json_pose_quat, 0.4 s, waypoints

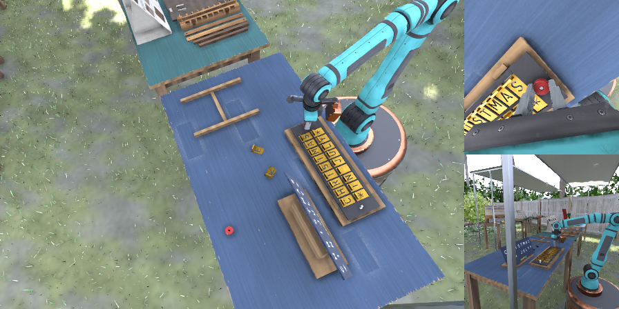R 440 -30 903, 0 0 -100, -69 -73 0, 28. Base. Camera 1034 402 1918, -22 -44 -87, -80 59 -10
{"arm": {"position": [0.440, -0.030, 0.903], "rotation": [0.002, 0.929, -0.370, -0.001], "gripper": 0.028}, "base": [0.000, 0.000, 0.000]}

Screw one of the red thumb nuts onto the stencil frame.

{"arm": {"position": [0.440, -0.029, 0.903], "rotation": [-0.001, 0.650, -0.760, 0.000], "gripper": 0.019}}
